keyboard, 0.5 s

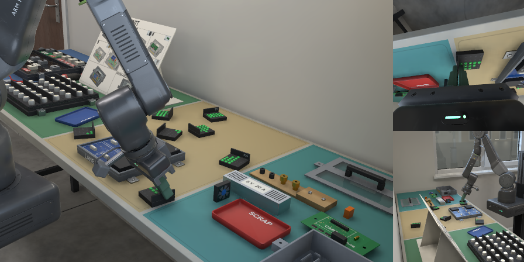R -44 478 822, 37 89 28, -60 0 80, 3. Base. Camera 1327, 2 38 93, 100 -5 0

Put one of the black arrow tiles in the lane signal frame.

> a2 r27 w4 q2 x3
